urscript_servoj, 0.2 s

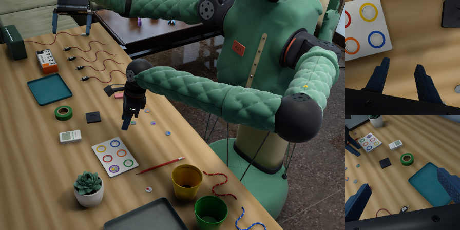R joints 15 70 14 121 -78 70 -16, 648 -452 217, 56 62 -55, 75 -66 1, 110. L joints 107 26 -104 113 -89 68 49, 693 -75 55, 20 -15 -97, -61 -79 0, 42. Torso joints 514. Camera 1284 744 977, -53 -53 -66, -74 67 5
servoj([0.2665, 1.2201, 0.2419, 2.1174, -1.3567, 1.2279, -0.2773]) # right
rq_move(0) # right
servoj([1.8752, 0.4475, -1.8181, 1.9637, -1.5608, 1.1892, 0.8613]) # left
rq_move(158) # left
set_torso([0.514])

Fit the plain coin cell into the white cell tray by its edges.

servoj([0.2662, 1.2200, 0.2429, 2.1175, -1.3566, 1.2281, -0.2771]) # right
servoj([1.8849, 0.3924, -1.8120, 2.0161, -1.5730, 1.1838, 0.9358]) # left
